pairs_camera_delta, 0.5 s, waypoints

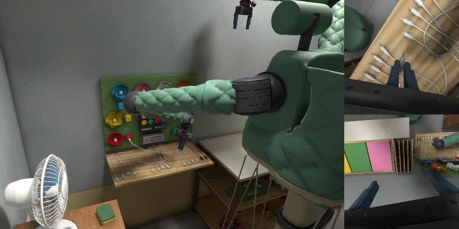R 445 -562 1474, -5 92 38, -83 17 -53, 110. L 58 229 1561, -21 96 21, -73 -29 62, 10. Base. Camera 906, 5 -92 -38

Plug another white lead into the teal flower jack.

R: position x=+0 y=+0 z=+1 rotation rx=+0.1 ry=+0.0 rz=+0.0 | L: position x=+9 y=-48 z=+33 rotation rx=+0.5 ry=+40.7 rz=+11.2 grip=-10 | base forward=+0 left=+0 turn_left=+0.0
